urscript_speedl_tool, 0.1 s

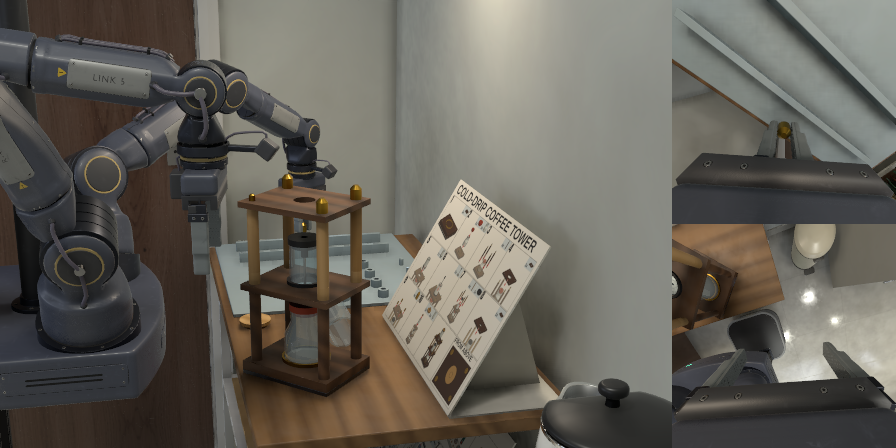R -178 418 1287, 0 100 0, -1 0 -100, 110. L -83 663 2229, 0 100 0, -71 0 -70, 18. Base. Camera 712, 0 28 96, 100 1 0

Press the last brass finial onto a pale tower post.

speedl(in_tool([-0.001, 0.004, 0.001, 0.00, 0.00, 0.00]), a=5) # right
rq_move(0) # right
speedl(in_tool([0.094, 0.110, -0.184, 0.01, 0.01, -0.05]), a=5) # left
rq_move(235) # left
set_base([0.000, 0.000, 0.00])
